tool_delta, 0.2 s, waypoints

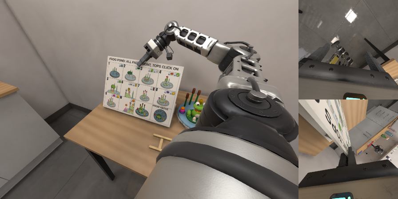R -48 204 535, -73 67 -11, -32 -49 -81, 3. L -458 277 -130, 0 100 0, -13 0 99, 110. Base. Head -53 39. Camera 464, 0 63 77, 100 0 0

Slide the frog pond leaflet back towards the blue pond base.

R505497503499500501497 L500500500 B500500500 E501500
